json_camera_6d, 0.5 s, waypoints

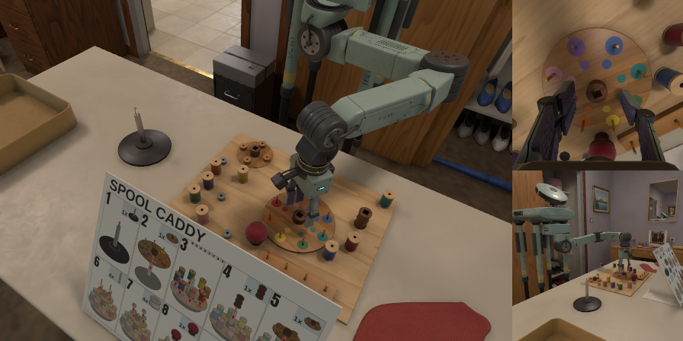R 105 88 811, -5 68 73, 39 69 -61, 60. Base. Camera 709, 5 -68 -73
{"arm": {"position": [0.105, 0.088, 0.811], "rotation": [0.919, -0.257, 0.300, 0.392, 0.689, -0.610], "gripper": 0.060}, "base": [0.000, 0.000, 0.000]}

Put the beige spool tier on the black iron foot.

{"arm": {"position": [0.103, 0.102, 0.827], "rotation": [0.919, -0.257, 0.299, 0.392, 0.690, -0.609], "gripper": 0.060}, "base": [0.000, 0.000, 0.000]}
